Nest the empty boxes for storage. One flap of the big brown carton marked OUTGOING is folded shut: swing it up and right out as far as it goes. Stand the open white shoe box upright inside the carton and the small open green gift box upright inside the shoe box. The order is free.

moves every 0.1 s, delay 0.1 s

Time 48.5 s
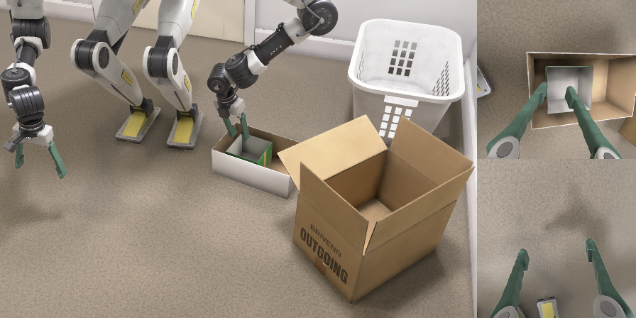C541 R351748525488599502403488519124e338675608 L504762586523597509577487437040e558647581

L516489502500518501500
L517491502499518501500e511485473
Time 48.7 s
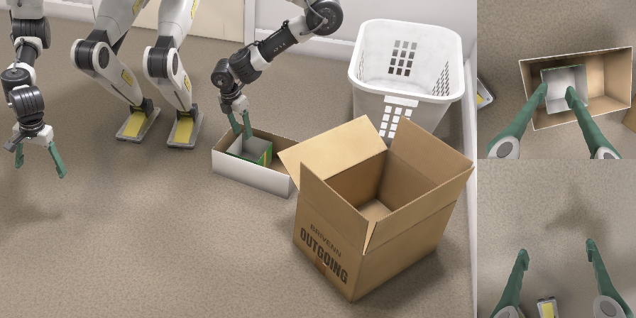C541 R351748525488599502403488519124e338675608 L507760586523597505568488427040e561644575

L518492501499517500500e508488479
L519492501499517500500e505490483
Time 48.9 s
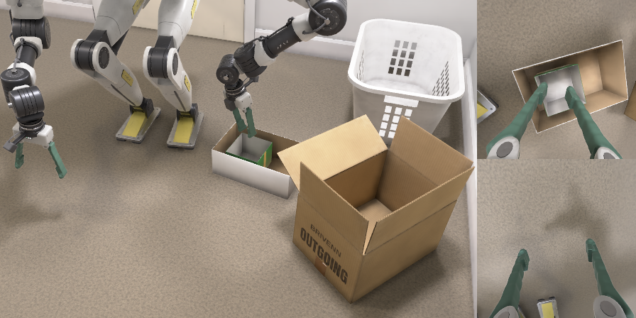C541 R351748525488599502403488519124e338675608 L511758586523597501557488419040e564640569

L518492501498518500500e502494485
L519492500498518499500e498498485
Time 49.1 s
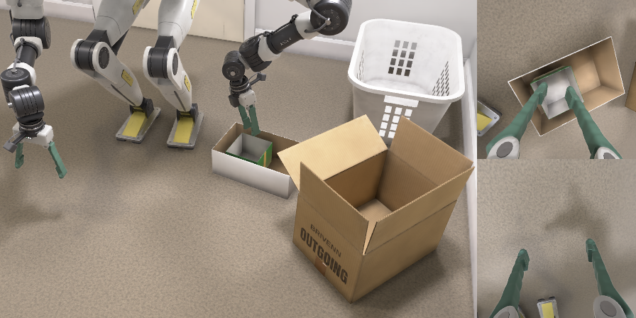C541 R351748525488599502403488519124e338675608 L515756587523597498546487412040e565638565

L519493499498517498500
L519495499498517499500e497501493
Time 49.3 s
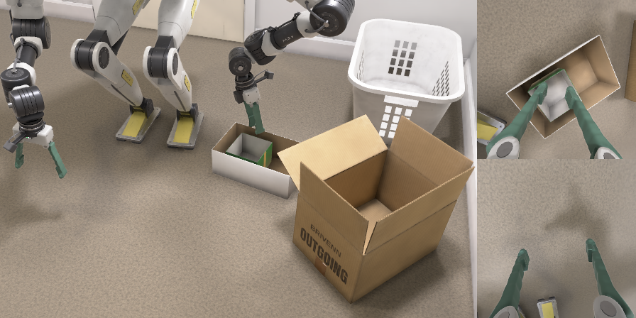C541 R351748525488599502403488519124e338675608 L519754586523597493533486407040e565637562

L519495499498518499500e500500503
L520496498497518498500e502500509
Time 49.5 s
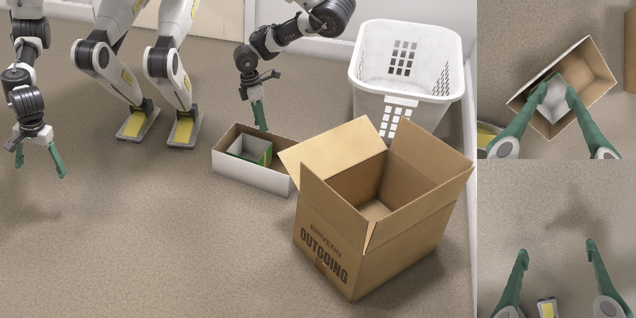C541 R351748525488599502403488519124e338675608 L523753586522597489520484403040e565637560

L520498498497517497500e503500512
L519500499498517497500e504498514
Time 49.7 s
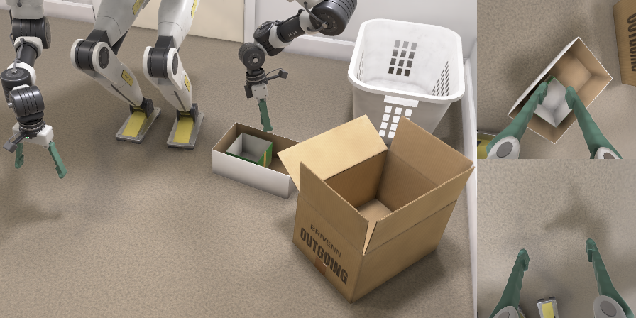C541 R351748525488599502403488519124e338675608 L528752586522596484507482402040e566636561

L519502500498518497500e505497514
L519503502498518497500e502499512
